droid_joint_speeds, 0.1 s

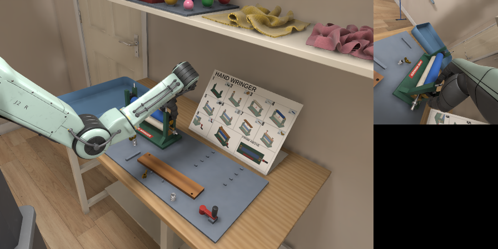R joints 72 32 83 40 -98 -91, 396 -539 158, 14 -27 -95, 91 42 2, 19, tips 19 30 149, 20 85 150, 8 52 86, -14 48 79. Torso joints 727. Base. Camera -455 -267 713, 77 -32 -56, -34 -94 6

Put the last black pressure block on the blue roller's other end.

[0.01, 0.00, 0.22, 0.03, -0.17, 0.14, 0.83, 0.000, 0.000, 0.000, 0.000, -0.015, -0.003, 0.000, 0.000, 0.000, 0.000, 0.000, 0.000, 0.001, 0.000, 0.000, 0.00]
